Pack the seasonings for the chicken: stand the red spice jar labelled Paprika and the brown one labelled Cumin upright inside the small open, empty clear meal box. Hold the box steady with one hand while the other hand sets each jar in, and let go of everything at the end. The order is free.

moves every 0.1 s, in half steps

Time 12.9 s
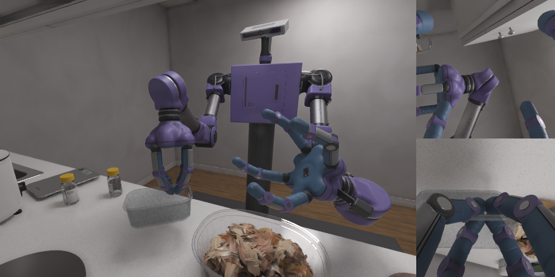C514 R474566369505596474584482449005t500488678i512499678m499513678r487500679 L526528340414450493541439432159t500589679i589500679m500410679r410500679

R494560521t499507496i494503497r509495495
R498546513
R498534506
R499526502
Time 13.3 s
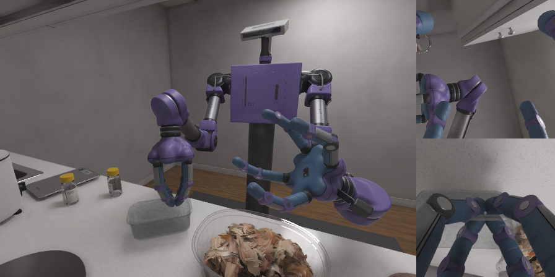C514 R473576372505596474584482449005t500488678i512499678m499513678r487500679 L526528340414450493541439432159t500589679i589500679m500410679r410500679

R500522500
R500514500
hold
Rt499508496m506490494
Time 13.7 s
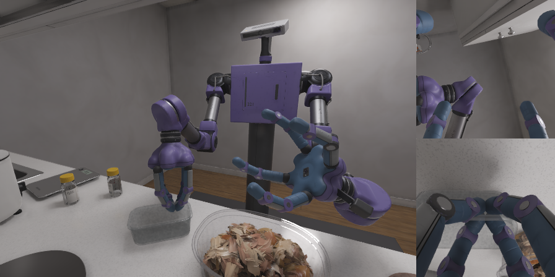C514 R473580372505597474584482449005t500488678i512499678m499513678r487500679 L526528340414450493541439432159t500589679i589500679m500410679r410500679

hold
Rt499506497i495502498m504492496r507496497
Rt500502499i498501499m501497499r502499499
Rt500499500i501500500m500501500r499500500
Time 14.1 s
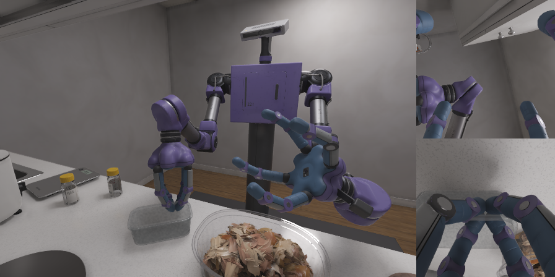C514 R473579372505597474584482449006t500488678i512499679m499513679r486501679 L526528340414450493541439432159t500589679i589500679m500410679r410500679

Rt500497500i503500500m500503500r497500500
Rt500495499i505500499m501505499r495499499
Rt500483500i518501500m501516499r484499499
Rt500485500m501514500
